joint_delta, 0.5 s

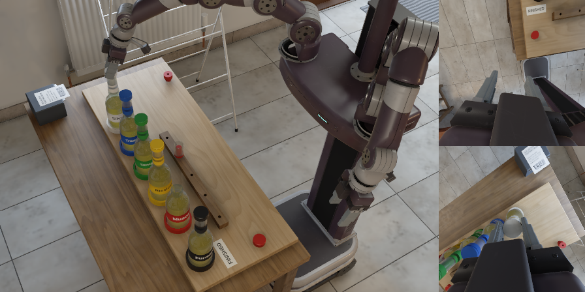R joints 29 52 20 47 5 41 -10, 607 -483 299, 33 -13 -94, -38 -92 -1, 40. L joints 41 -5 37 118 24 27 -82, 305 345 336, 19 -8 -98, -35 -94 1, 60. Torso joints 873. Base. Camera 986 795 1478, -35 -53 -77, -86 51 4

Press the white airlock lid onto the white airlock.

R500525497486501493499490 L497502499499498500505500 B500500500
